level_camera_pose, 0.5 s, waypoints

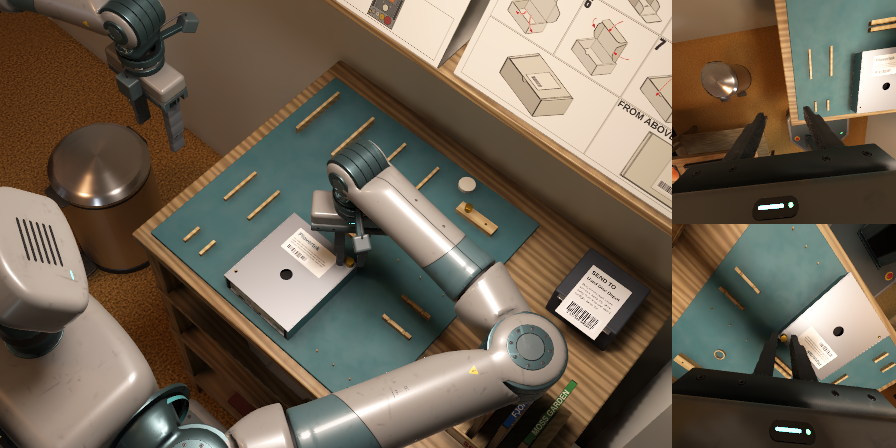R 63 1252 676, 0 100 0, -100 0 6, 22. L -256 1146 853, 0 100 0, 75 0 -67, 72. Base. Camera 1331, 3 86 51, 100 -3 0
R516813419500600500400500506022 L436786463500600500575500433072 B500500500

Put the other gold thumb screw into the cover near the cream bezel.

R533813429500600500415500552022
